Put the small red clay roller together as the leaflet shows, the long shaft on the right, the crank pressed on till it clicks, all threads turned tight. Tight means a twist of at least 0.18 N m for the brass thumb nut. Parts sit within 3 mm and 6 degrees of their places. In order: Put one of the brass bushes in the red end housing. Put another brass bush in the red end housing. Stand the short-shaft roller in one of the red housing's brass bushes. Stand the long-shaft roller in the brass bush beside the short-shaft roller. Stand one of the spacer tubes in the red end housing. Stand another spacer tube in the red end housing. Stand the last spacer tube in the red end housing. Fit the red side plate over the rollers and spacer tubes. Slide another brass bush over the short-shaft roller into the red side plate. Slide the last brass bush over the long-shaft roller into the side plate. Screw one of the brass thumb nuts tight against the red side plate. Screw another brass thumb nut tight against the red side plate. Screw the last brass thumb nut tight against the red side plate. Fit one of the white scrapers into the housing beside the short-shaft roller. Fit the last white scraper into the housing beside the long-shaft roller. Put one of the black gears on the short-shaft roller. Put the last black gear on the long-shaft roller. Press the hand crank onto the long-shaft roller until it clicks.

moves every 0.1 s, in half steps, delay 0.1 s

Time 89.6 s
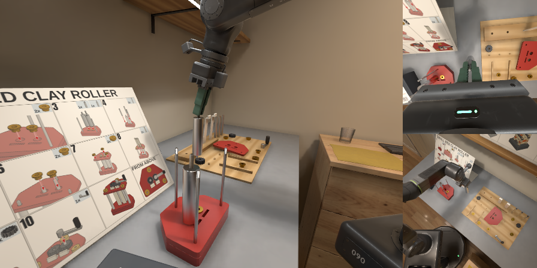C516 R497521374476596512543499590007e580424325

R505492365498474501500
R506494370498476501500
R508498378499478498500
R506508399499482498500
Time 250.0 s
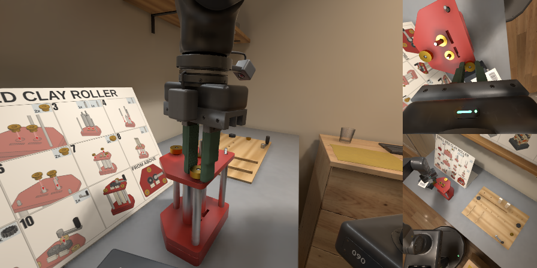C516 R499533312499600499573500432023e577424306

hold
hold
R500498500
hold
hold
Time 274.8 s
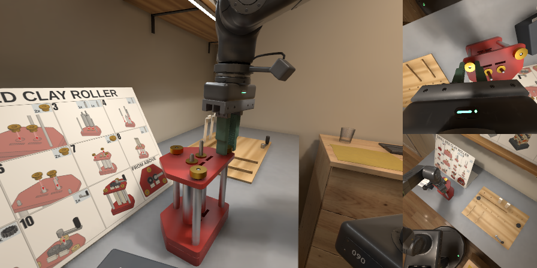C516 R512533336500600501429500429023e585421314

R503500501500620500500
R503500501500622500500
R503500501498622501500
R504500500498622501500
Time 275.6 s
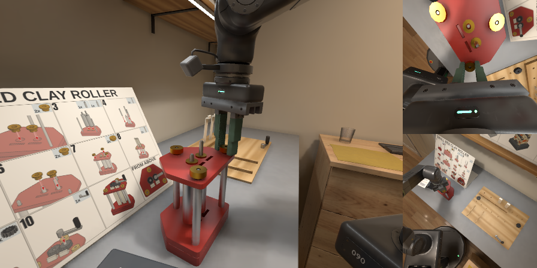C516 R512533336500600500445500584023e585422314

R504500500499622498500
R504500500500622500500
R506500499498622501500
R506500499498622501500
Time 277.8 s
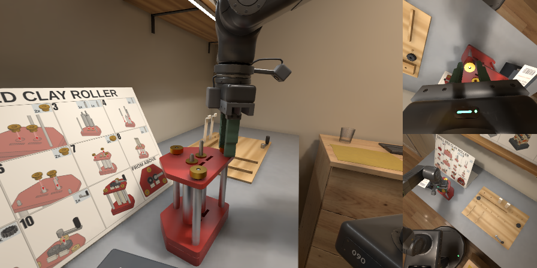C516 R512533336500600500513500401032e585422314

R502500499500400500500
R502498499500382500500
R500498500500380500500
R500498500500378500500
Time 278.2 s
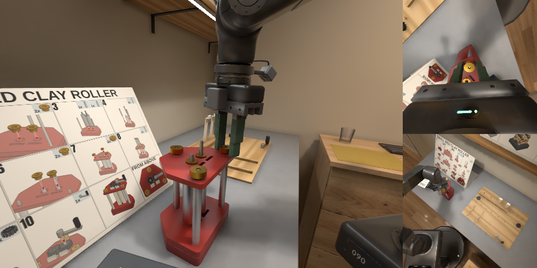C516 R512533336500600500565500424032e585422314

R502500499500380500500
R502500499500380500500
R502500499500380500500
R502498499500380500500
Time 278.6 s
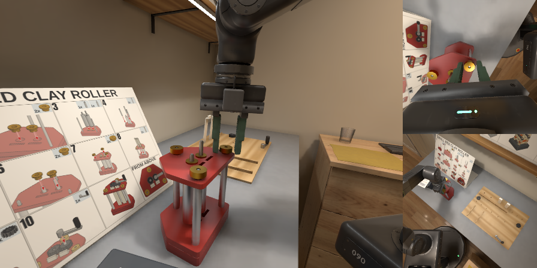C516 R512533336500600500600500504032e585422314

R502498499500380500500
R502498499500378500500
R502500499500378500500
R502500499500380500500
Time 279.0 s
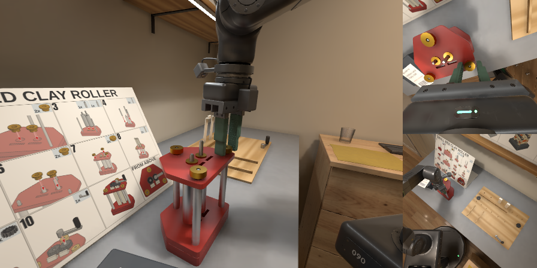C516 R512533336500600500559501581032e585422314

R501500502502380499500
R501498502502380499500
R502498499500380500500
R502500499500380500500
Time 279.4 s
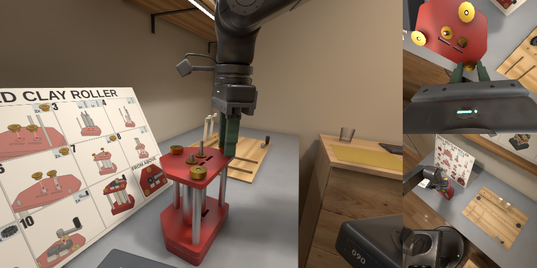C516 R512533336500600500474500597032e585422314

R502500499500380500500
R502498499500380500500
R502498499500380500500
R502500499501378502500
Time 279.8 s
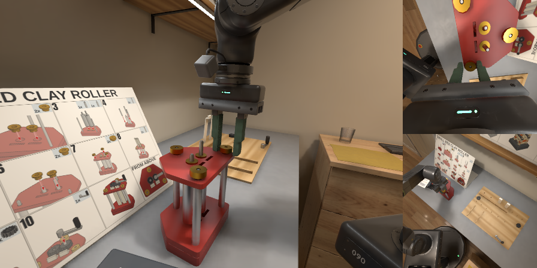C516 R512533336500600500408500540032e585422314

R500500500500378500500
R502498499500380500500
R502498499500386500468
R502498499500416500500
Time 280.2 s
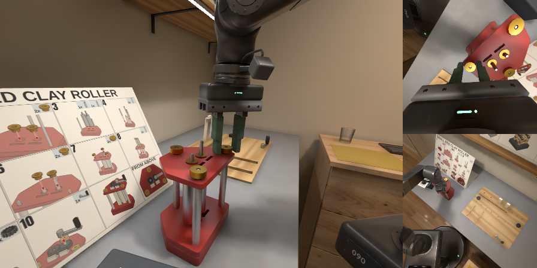C516 R512533336500600500412500453032e585422314

R500500500500450500500
R500500500501478502500
hold
hold
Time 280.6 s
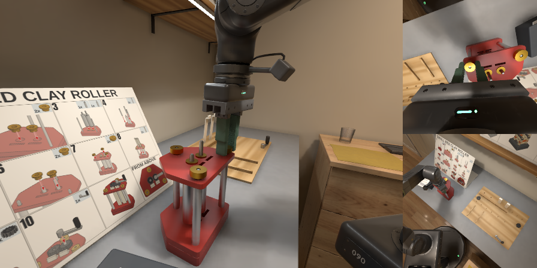C516 R512533336500600500440500420024e585422314

R503498501500500500500
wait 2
R503498501500550500500
R503498501500600500500
R503498501500620500500
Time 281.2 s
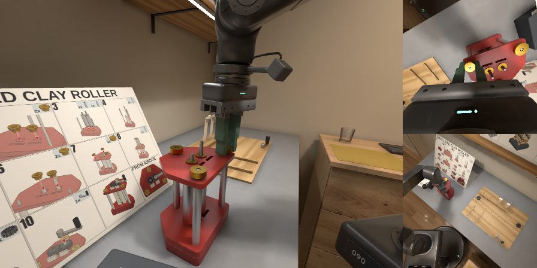C516 R512533336500600501422500437023e585422314

R503498501500622500500
R503498501500622500500
R504498500500622500500
R504498500500622500500
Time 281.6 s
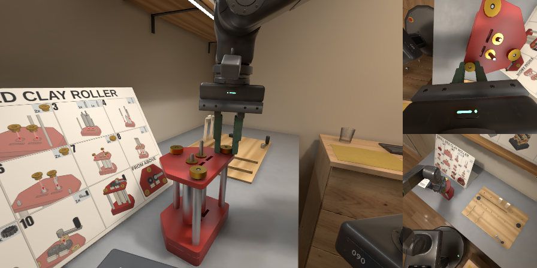C516 R512533336500600500402500521023e585422314

R504498500500622500500
R504498500500622500500
R504498500500622500500
R504498500500622500500
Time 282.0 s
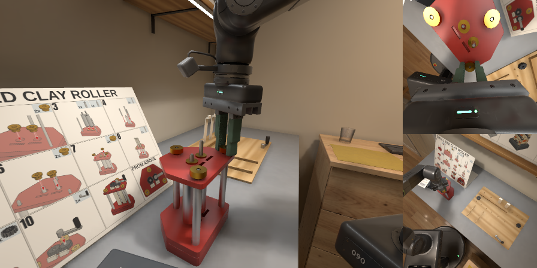C516 R512533336500600500455500589023e585422314

R504498500500624500500
R504498500500624500500
R504498500500622500500
R504498500500622500500
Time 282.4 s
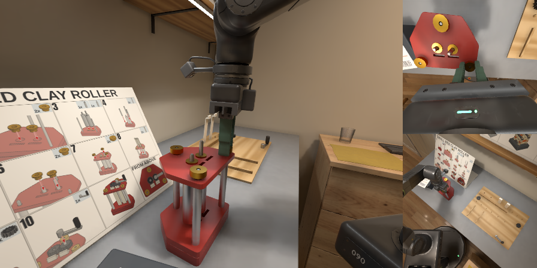C516 R512533336500600500542500591023e585422314

R503498498500622500500
R503498498500622500500
R503498498500622500500
R503498498500622500500
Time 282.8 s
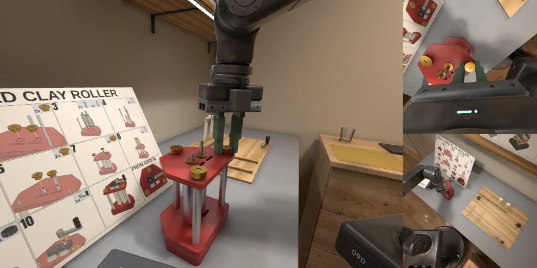C516 R512533336500600500597500524023e585422314

R503498498500622500500
R503498498500622500500
R503498498500622500500
R503498498500622500500
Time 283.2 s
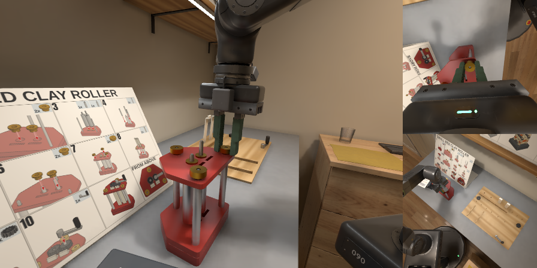C516 R512533336500600500579500439023e585422314

R503498498500616500510
R502498499500586500509
R502498499500550500500
R502498499500522500500
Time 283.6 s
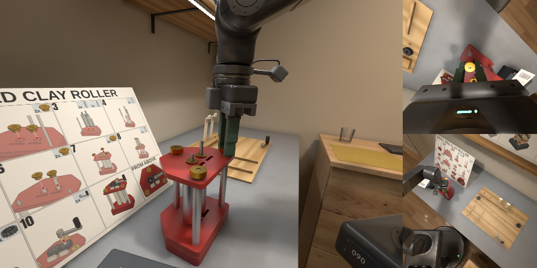C516 R512533336500600500519500402023e585422314

hold
hold
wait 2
R502500499500454500500
R502500499500408500500
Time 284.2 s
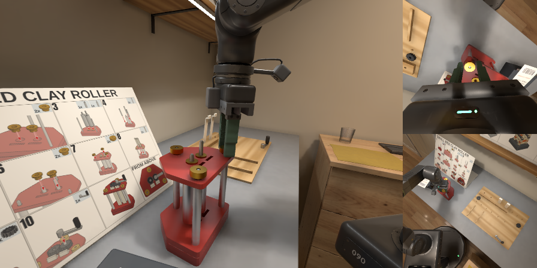C516 R512533336500600500514500401032e585422314

R502498499500390500500
R502498499500388500500
R502498499500388500500
R502500499500388500500
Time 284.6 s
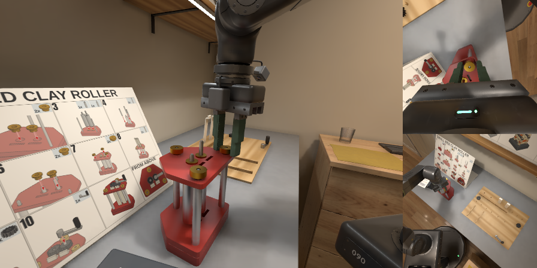C516 R512533336500600500577500437032e585422314

R502500499500388500500
R502500499500388500500
R502498499500388500500
R503498501500388500500
